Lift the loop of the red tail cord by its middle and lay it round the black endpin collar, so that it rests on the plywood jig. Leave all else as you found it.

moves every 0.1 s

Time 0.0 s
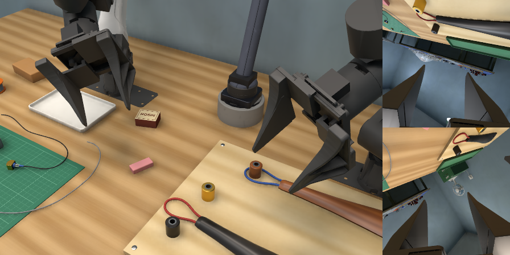C538 R465591377525544414594466510075 L527586346421549464550519416075

L500500500500500500486
L495500501502498497500
L488500503504496492483
L477498506507493486500
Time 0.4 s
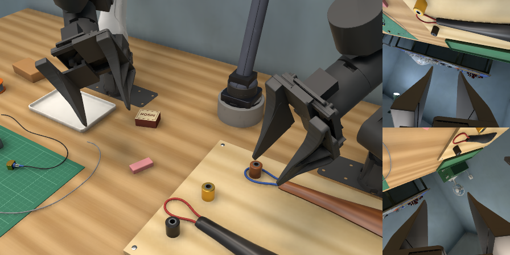C538 R465591377525544414594466510075 L524587347426556463554518418047

L467498509508490481487
L461505513509488477500
L459517516510488475486
L466526514510489477500
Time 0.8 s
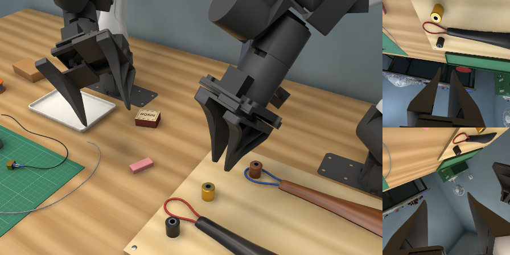C538 R465591377525544414594466510075 L509590351452579462570509429020

L474531511508491480500
L482530508506493485500
L487525506504495490500
L491517505503496494500
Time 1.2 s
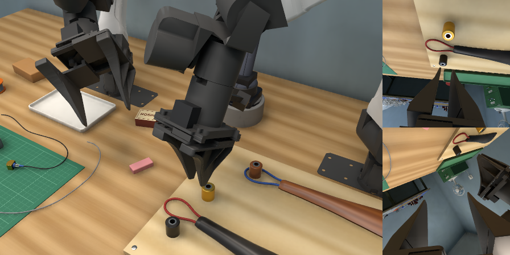C538 R465591377525544414594466510075 L502601354470589465577501436020

L493511504502498496500
L495506502
hold
hold
L498503501
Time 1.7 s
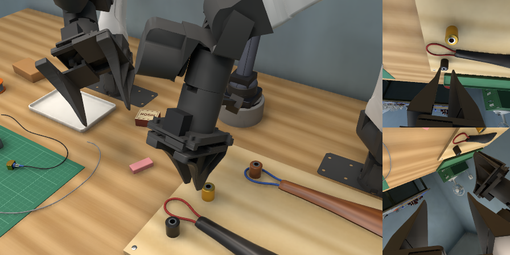C538 R465591377525544414594466510075 L501603355473590466578500437020

L496516499502498499500
L495529496504496499500
L497534496504497499500
L500530496
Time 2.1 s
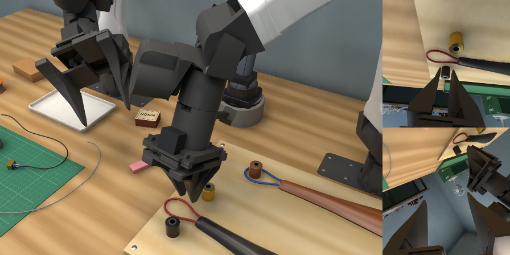C538 R465591377525544414594466510075 L499611354474591468580501439020

L502524496501500499500
L504519495
L507508493500500501500
L509499492500500502500
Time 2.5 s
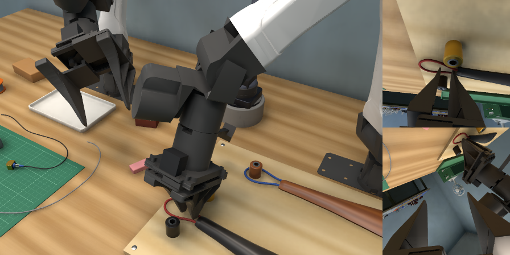C538 R465591377525544414594466510075 L500616352473591468580502440020

L513497491
L514498491
L513499492
L511499493
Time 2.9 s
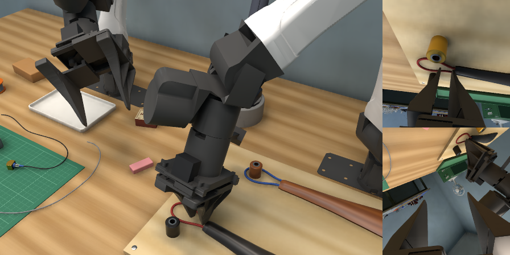C538 R465591377525544414594466510075 L504616349472591468580503440020

L508499495
hold
hold
hold
L498489502500500501500
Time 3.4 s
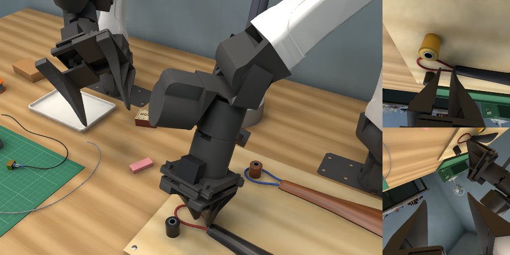C538 R465591377525544414594466510075 L505616348472591468580503440020

L492479505
L486478508501499499500
L481484512501499497500
L480492515501498497500
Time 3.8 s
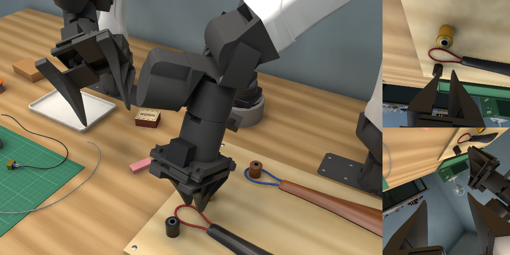C538 R465591377525544414594466510075 L501609351474591469580503440020

L481497516502498497500
L486500513
L490501507501499498500
L495501504
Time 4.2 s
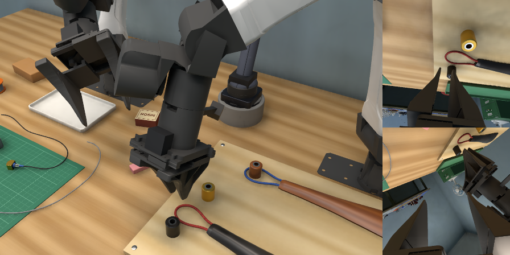C538 R465591377525544414594466510075 L495608356477593471581502442020

hold
L498501501
hold
L499503500
L500512500
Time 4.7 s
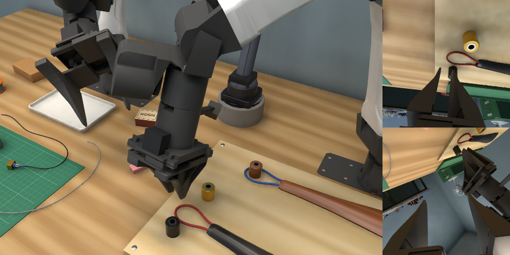C538 R465591377525544414594466510075 L495609356477593471581502442020

L501523500499500499500
L503527500
L504523500
L503516501
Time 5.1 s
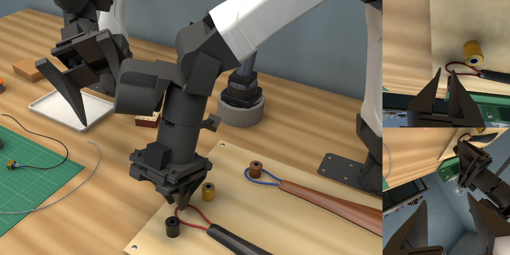C538 R465591377525544414594466510075 L495616356477593471581502442020

L502513501
L502512500
L502513500500500499486
hold
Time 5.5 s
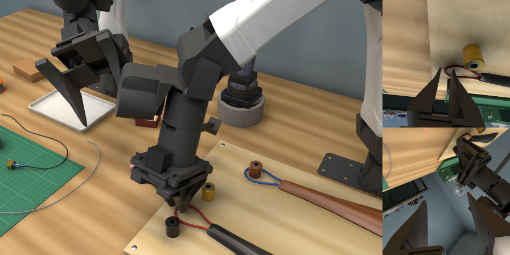C538 R465591377525544414594466510075 L495617356476593471581502442016

hold
L504513500
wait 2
L501497498499498500500
L498481494499496502500
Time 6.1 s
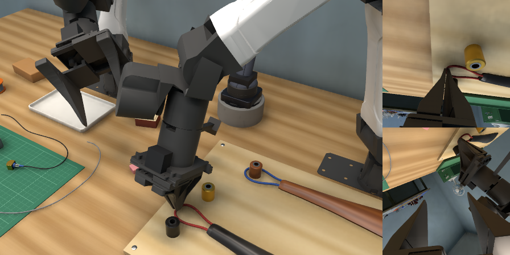C538 R465591377525544414594466510075 L495616355477593470582502443003

L498470489499493503500
L496465483499490504500
L496471475499486502500
L496482471499484500500
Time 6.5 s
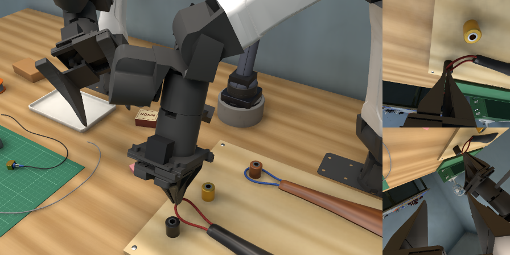C538 R465591377525544414594466510075 L495607349481592467589503455003

L494493474500485499500
L490500481500488499500
L487505493500492499500
L487506501
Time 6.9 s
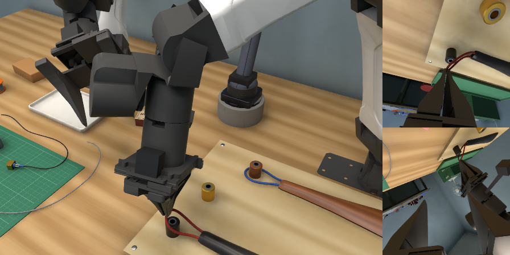C538 R465591377525544414594466510075 L491607344486593465594502467003

L491504502
L494501501
hold
hold
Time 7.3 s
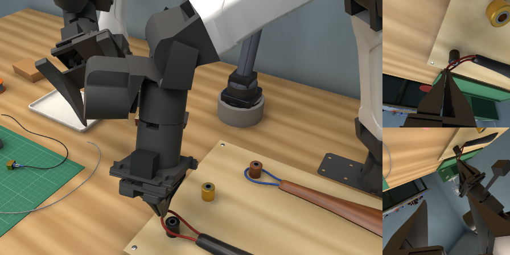C538 R465591377525544414594466510075 L490607344486593465595502468003

hold
L498507501499501499500
L499513503499503499500
L499516505499502499500
L501516507500500499500
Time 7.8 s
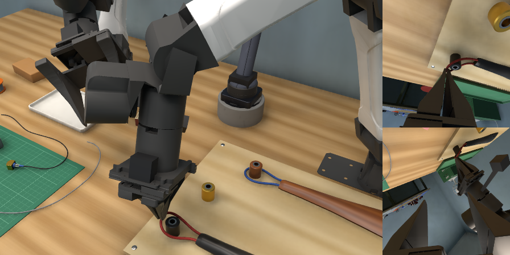C538 R465591377525544414594466510075 L490610345486593465594501466003

L502515507500498499500
L502515505
L500515500501498499500
L498515496501497499500
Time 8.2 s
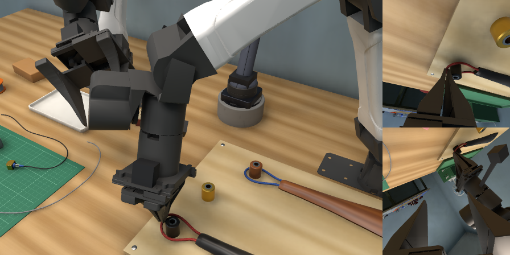C538 R465591377525544414594466510075 L490614347487593465595502468003

L498515497502498499500
L500514497502498499500
L500512497
L501511498
hold
hold
L500500500500500500500
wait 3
